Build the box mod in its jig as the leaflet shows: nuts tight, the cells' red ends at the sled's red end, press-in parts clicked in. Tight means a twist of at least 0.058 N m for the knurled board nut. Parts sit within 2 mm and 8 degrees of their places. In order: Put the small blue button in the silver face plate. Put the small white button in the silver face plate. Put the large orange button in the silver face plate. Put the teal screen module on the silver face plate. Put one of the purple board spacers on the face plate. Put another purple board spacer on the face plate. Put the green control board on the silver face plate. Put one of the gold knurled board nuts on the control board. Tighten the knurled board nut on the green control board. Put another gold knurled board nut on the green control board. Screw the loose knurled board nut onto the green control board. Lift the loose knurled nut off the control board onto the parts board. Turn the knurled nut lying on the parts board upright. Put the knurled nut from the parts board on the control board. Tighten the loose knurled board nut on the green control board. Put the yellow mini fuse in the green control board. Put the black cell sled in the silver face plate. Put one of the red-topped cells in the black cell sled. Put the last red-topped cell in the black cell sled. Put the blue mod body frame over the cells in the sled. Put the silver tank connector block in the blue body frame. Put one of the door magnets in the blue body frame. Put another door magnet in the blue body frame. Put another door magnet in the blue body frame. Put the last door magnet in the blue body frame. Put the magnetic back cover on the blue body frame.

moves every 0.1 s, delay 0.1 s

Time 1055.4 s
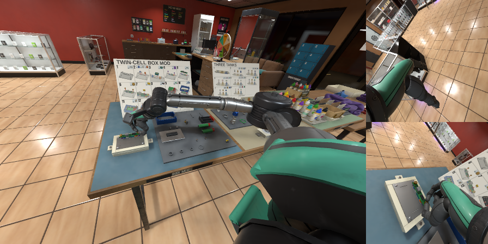C536 R460588348496600504417495556000t518535606i521554608m506546562r490543556l478542551e568539330 L366524246500600499595500470096t515512623i521394624m504394625r487393622l472396602e391525170 E460530

Rt500505498i499495497
Rt499500500i496501500r500500501
Rt500499500i496502500
Rt501498500i499502500
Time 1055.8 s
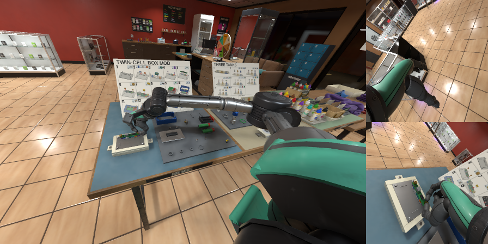C536 R460588347496600504417495555001t517534606i520555608m506546562r490543556l478542551e567539330 L365524246500600499595500470096t515512623i521394624m504394625r487393622l472396602e391525170 E460530

Rt501497500i500502500
Rt500497500i500503500r500500499
Rt500492500i499510500m500499504r500498502l500500502
Rt499492501i498511500m500499506r500498504l500499503
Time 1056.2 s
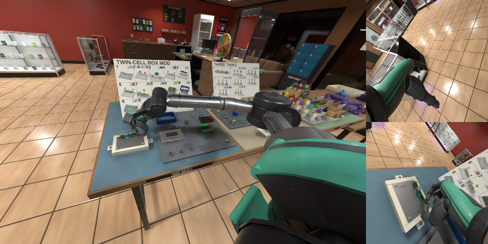C536 R460588348496600504417495555006t518531606i520558608m506546562r490543556l478542551e567539330 L366524246500600499595500470096t515512623i521394624m504394625r487393622l472396602e391525169 E460530

Rt500496500i498508500m500500506r500500505l501498506
Rm500500506r500499505
Rt500501500i499501500m500499505r500500502l500500503
Rm500499504r500500502l500500502
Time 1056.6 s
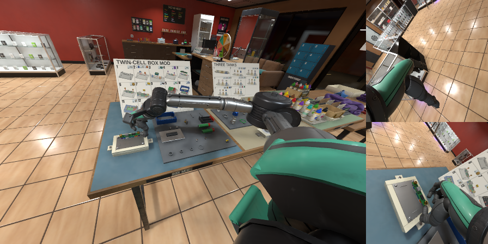C536 R460588348496600504417495555016t518526606i518568608m506545570r490541562l479539557e567539330 L366524246500600499595500470096t515512623i521394624m504394625r487393622l472396602e391525170 E460530

Rm500499503r500500502l500500502
hold
Rr500500502
Rr500500502
Rr500499501
Rr500499501
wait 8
R500499500500503500500
